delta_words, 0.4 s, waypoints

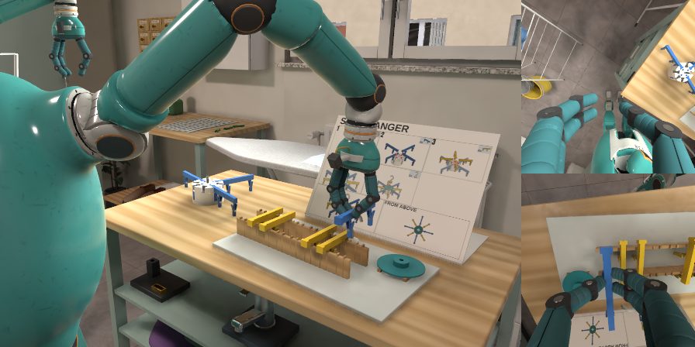R 179 311 795, -4 100 5, -73 -6 68, 4, tips 0 -11 144, 12 10 146, -12 11 146. L -540 65 1269, 0 100 0, 99 0 -16, 30, tips 0 24 146, 12 -23 147, -12 -23 147. Base. Camera 453, 0 28 96, 100 0 0

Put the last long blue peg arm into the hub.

R left 50 up 28 away 50 ccw 21 tipright 1 close 4t500522487i500482491m500481491 L down 1 close 1t500500500i500500500m500500500
